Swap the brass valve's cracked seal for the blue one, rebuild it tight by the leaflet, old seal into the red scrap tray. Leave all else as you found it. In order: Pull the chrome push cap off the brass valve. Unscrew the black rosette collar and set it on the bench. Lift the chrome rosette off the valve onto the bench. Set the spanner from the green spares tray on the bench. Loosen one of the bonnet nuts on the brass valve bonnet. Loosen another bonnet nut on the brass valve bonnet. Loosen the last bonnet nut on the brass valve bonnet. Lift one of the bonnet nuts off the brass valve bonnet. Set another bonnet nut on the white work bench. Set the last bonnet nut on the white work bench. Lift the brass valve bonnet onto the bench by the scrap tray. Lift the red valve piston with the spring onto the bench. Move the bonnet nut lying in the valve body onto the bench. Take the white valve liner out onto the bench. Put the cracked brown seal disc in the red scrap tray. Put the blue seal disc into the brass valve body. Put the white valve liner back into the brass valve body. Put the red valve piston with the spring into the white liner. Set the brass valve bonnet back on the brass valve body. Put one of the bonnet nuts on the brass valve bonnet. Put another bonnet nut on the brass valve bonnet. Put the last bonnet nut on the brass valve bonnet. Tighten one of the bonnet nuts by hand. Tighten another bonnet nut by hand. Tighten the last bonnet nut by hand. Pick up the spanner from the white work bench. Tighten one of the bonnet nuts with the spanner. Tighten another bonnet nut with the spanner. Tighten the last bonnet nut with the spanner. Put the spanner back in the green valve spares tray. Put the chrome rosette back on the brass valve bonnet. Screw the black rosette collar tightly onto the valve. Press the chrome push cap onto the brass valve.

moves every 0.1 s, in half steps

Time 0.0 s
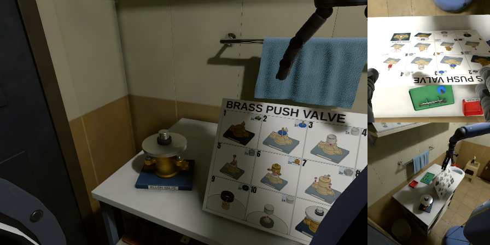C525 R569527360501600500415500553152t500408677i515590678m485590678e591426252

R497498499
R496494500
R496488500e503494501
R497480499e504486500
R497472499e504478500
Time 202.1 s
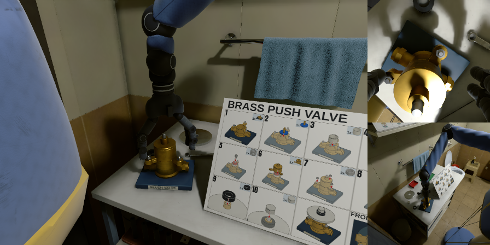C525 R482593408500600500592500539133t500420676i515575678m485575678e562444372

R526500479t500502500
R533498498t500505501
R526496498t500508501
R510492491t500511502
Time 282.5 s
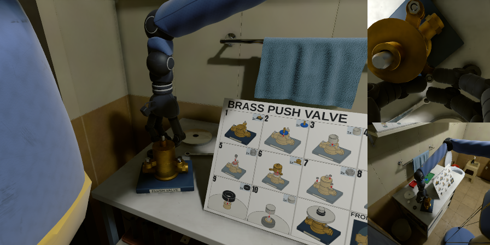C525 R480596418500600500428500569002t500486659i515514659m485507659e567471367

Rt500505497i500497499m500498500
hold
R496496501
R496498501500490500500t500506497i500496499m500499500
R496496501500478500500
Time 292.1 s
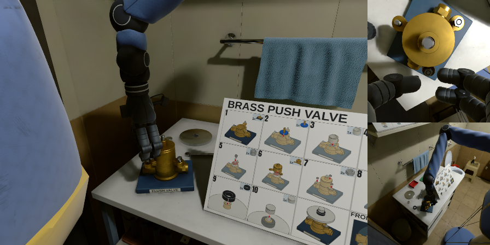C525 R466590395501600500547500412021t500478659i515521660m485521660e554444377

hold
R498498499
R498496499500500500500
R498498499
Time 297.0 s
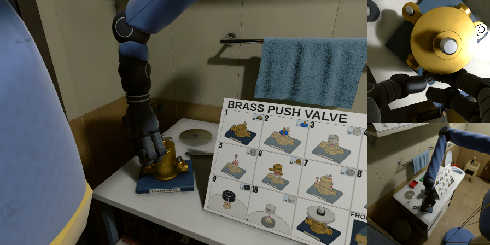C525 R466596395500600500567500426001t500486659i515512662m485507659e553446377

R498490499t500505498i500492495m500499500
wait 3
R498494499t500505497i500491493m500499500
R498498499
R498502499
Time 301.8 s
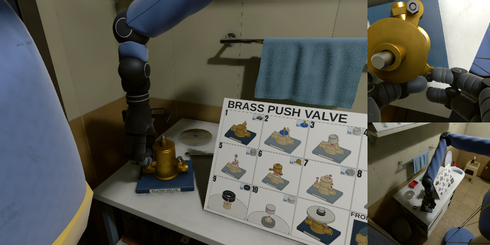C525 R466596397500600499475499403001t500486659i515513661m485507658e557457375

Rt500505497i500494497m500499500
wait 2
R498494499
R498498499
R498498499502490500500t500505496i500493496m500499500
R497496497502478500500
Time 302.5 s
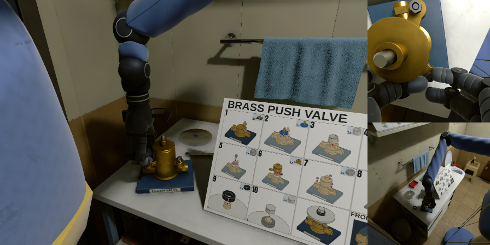C525 R466596397500600500480500402000t500487659i515512661m485506658e557456375

R497496497500468498500t500505497
R497496497500462498500m500499500
R497496497500460500500
R499496496500458500500e499482502
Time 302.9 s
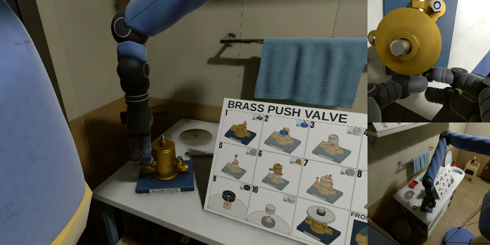C525 R466596396500600500509500400000t500487659i515512661m485505658e556454376

R499498496500458500500
R499498496500460500500
R499498496500460500500
R499498496500458500500
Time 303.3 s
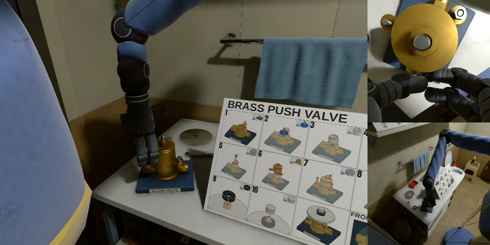C525 R466596396500600500540500408000t500487659i515512661m485505658e554450377

R499498496500458500500e493482504
R500498498500460500500
R500496498500466500500
R500498498500474500500
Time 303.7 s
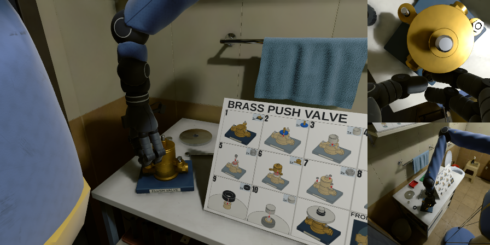C525 R466596395500600500564500423000t500487659i515512661m485505658e553447378

R498496499500486500500
R498494499
Rt500504498
R498494499t500503498i500495497m500501501
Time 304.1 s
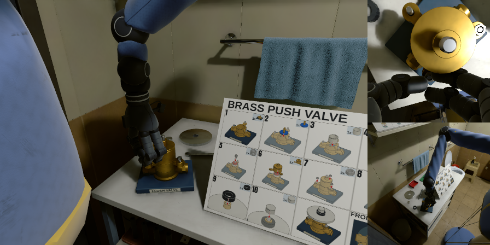C525 R466595395500600500567500426000t500487659i515512661m485505658e552446378

Rm500502501
Rt500502499
hold
hold
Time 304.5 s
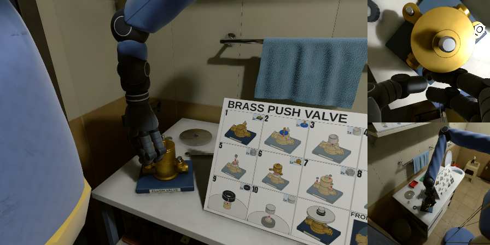C525 R466595395500600500567500425000t500487659i515512661m485507659e552446378

R498494500
R498490500
R498484499
R498482499
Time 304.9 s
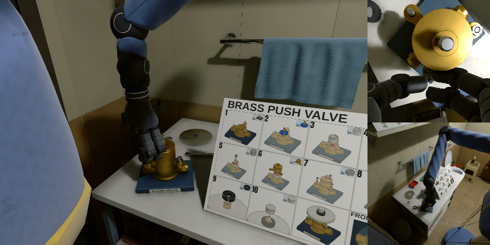C525 R466593395500600500567500425001t500487660i515512661m485507659e553445377

R498480499
R498482499
hold
R498496499
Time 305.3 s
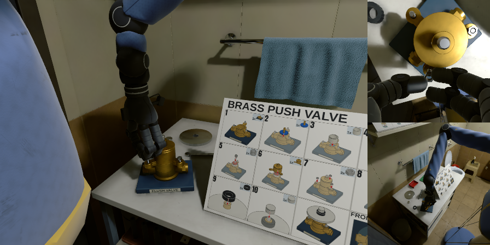C525 R466590395500600500567500425001t500487660i515512661m485507659e553442377

hold
hold
R487498499
R475498498
R467498498
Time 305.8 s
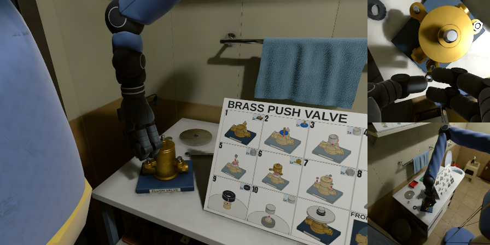C525 R463590395500600500567500425001t500487660i515512661m485507659e551443378

R462498497
R458498496e470506513
R452500497e461506518
R437510497e448518523
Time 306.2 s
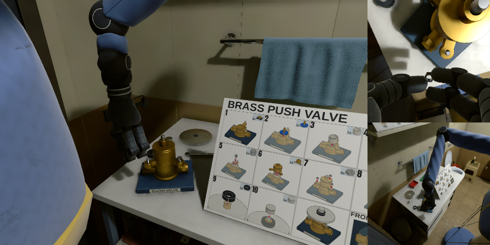C525 R454590395500600500567500425001t500487660i515512661m485507659e544444382

R427526495e436536526
R436562493t500503498i500495498e444560522
R454582497e456572515
R467582498e463572509
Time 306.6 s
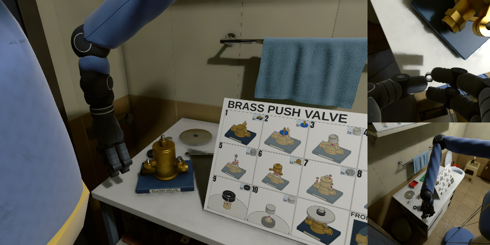C525 R441605394501600500567499425001t500487660i515512661m485507659e531455387

R474570496t500504498m500499500e472562505
R484554496e486544501
R493540498t500505497i500494497
R498526500
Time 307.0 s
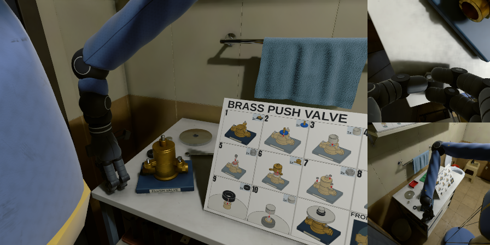C525 R439616394500600500567500425000t500487659i515512661m485506659e526465387

R498516499t500503498i500496498
R498506499t500501499i500498499
Rt500499500i500501500m500501500
Rt500497501i500502501m500503500
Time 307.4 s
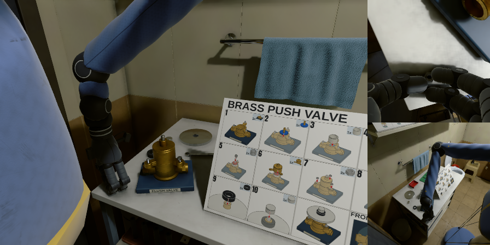C525 R439617394500600500567500425001t500486659i515513660m485506659e526467387

Rt500496501i500504501m500504500
Rt500495501i500505501m500505500
Rt500489500i500511500m500512500
Rt500489501i500511500m500511501
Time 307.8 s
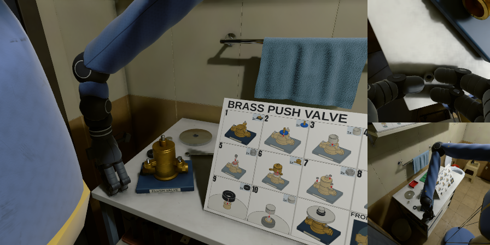C525 R438618394500600500567500425015t500480658i515519660m485515659e526467387

Rt500490501i500510500
Rt500493502i500507501
Rm500502501
Rt500497501i500502501m500502501
Rt500501500m500501500
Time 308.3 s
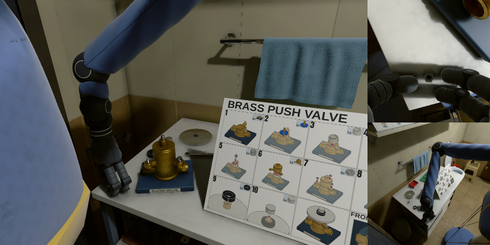C525 R438618394500600500567500425027t500473658i515526660m485520660e526467387

Rt500505500i500499500m500499500
Rt500507499i500497499m500498499
R500496498498498500500m500497499
R500476500500496500500
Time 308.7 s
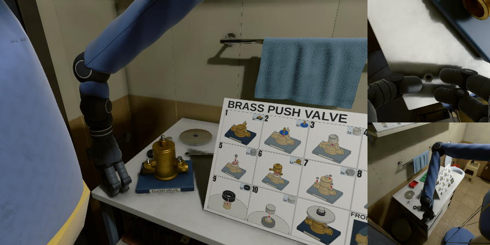C525 R439617394500600500567500426019t500480657i515524659m485518659e526467387

R502450500500490500500t500502500
R506424499500476500500i500499500
R512408497500462500500t500497501i500501501m500503501
R514396499500452500500i500498501e516398496
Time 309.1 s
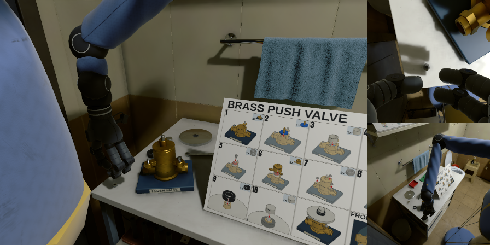C525 R441600393500600501582501442019t500479658i515523659m485519659e529454387

R518390500498446500500i500498501m500503501e514388490
R516418500498458499500e514420490
Re511472495
R498494500
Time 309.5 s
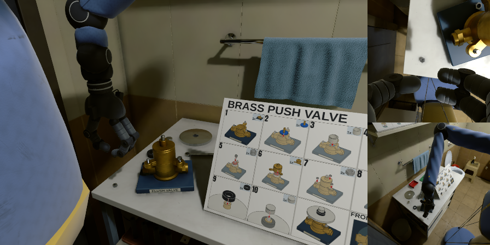C525 R444587393500600500593500463021t500477658i515521660m485521660e532437386

hold
R496498499500500500500
R498498499
hold
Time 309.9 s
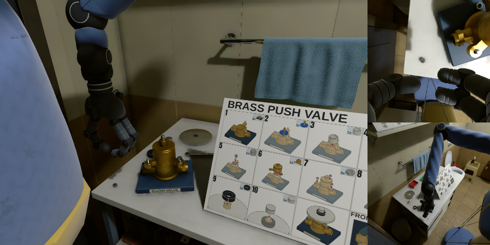C525 R444587394500600500593500463021t500477658i515521660m485521660e531437386

R500496498500498500500
R520478499500480500500
R548458501500460500500
R562446499500450500500
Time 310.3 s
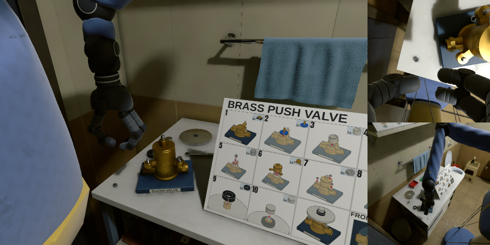C525 R451581394500600500598500482021t500477658i515521660m485521660e536431383

R565448498500448500500
R581466501500448500500
R596486503498450500500
R602496504498450500500e593502452
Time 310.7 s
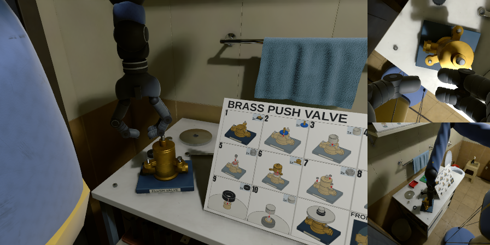C525 R470575394500600500598500522021t500477658i515521660m485521660e550420375

R597502503500452500500e606528447
R583520502500454500500e590550455
R566538502500454498500e561548471
R546550501500460498500e526538489
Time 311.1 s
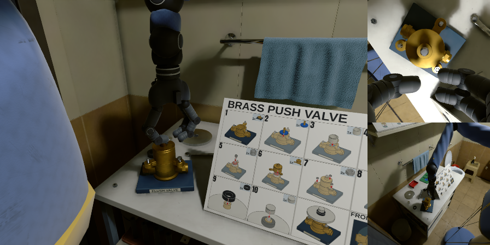C525 R488581395499600500584501554021t500477658i515521660m485521660e568428366

R527554502500466498500
R516544500501476498500
R510528498502484500500
R506512499
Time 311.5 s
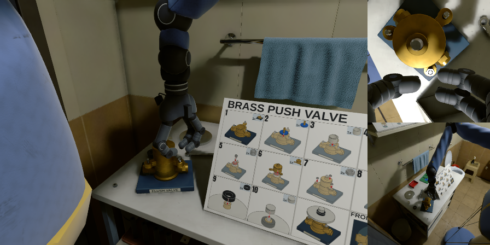C525 R492590395500600500574500567021t500477658i515521660m485521660e569433366

R502502500500498500500
hold
hold
hold
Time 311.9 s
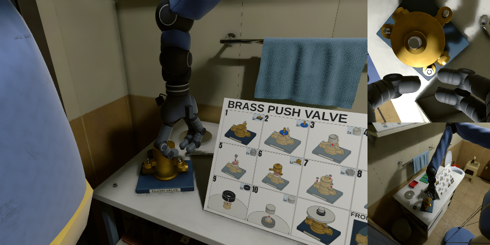C525 R492590395500600500574500568021t500477658i515521660m485521660e570434366

hold
R498508499
R498518499
R498520499
